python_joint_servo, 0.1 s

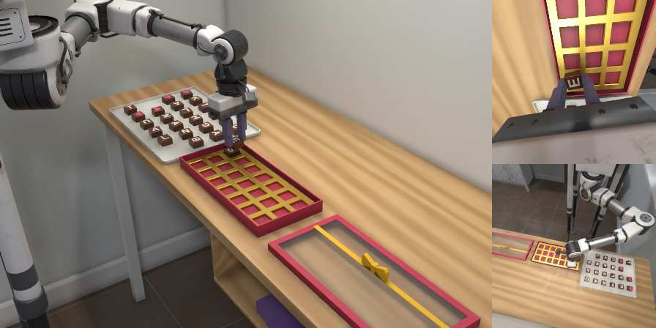R joints -58 95 96 121 -91 -82 18, 656 -15 63, 1 0 -100, -99 -17 0, 29. Torso joints 604. Base. Camera 62 -1114 706, 43 76 -50, 86 -51 -4
arm.servo_j([-1.013, 1.660, 1.671, 2.113, -1.591, -1.437, 0.307])
arm.gripper.move(0.029)
torso.move(0.604)
base.move(0.000, 0.000, 0.000)

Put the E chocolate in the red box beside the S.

arm.servo_j([-0.960, 1.657, 1.680, 2.102, -1.588, -1.425, 0.410])
arm.gripper.move(0.027)
torso.move(0.602)
